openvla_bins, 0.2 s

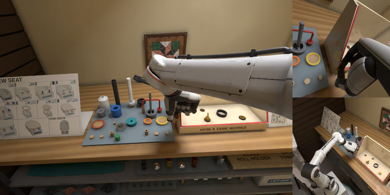R 125 86 622, 4 84 54, 66 -43 62, 0, tips 24 55 154, 27 76 157, 9 64 89, -14 61 80, -31 59 73. Base. Camera 531, -5 -84 -54

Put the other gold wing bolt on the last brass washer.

166 123 131 129 149 142 0 128 128 128 128 128 128 128 128 128 128 128 128 128 128 128 128 128 128
